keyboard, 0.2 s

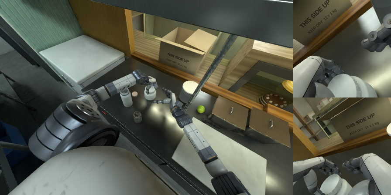R 83 505 377, -79 33 52, 54 -3 84, 96, tips 15 -12 123, 21 105 124, 4 107 125, -12 107 121, -27 101 104. L 31 557 471, 0 100 0, -59 0 -80, 67, tips 16 -6 124, 22 -87 125, 5 -90 125, -12 -86 122, -28 -86 109. Head 37 54. Camera 650, 0 81 58, 100 0 0

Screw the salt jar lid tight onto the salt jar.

R> a2 r4 s3 e1 x1 L> d2 r5 w14 q12 x15
